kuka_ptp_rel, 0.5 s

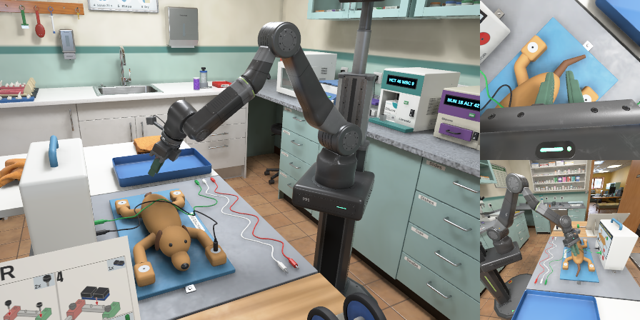R joints 38 47 78 -33 35 65, 497 -500 142, 11 -49 -87, -98 -21 0, 18. Torso joints 495. Base. Camera 1307 224 583, -83 -42 -35, -46 89 2

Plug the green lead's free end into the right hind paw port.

PTP_REL {A1 4.60, A2 -4.21, A3 10.30, A4 -8.01, A5 2.90, A6 21.97}
